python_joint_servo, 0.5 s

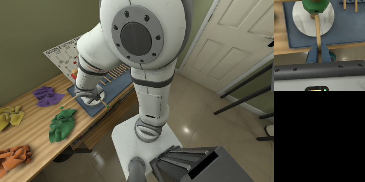R joints -41 2 140 -34 25 -132, 375 206 146, 36 0 -93, 36 -92 14, 9. Torso joints 505. Base. Camera -15 116 673, 48 -26 -84, -47 -88 0
arm.servo_j([-0.723, 0.043, 2.438, -0.591, 0.444, -2.301])
arm.gripper.move(0.009)
torso.move(0.505)
base.move(0.000, 0.000, 0.000)

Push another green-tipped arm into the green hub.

arm.servo_j([-0.710, 0.068, 2.409, -0.584, 0.445, -2.317])
arm.gripper.move(0.007)
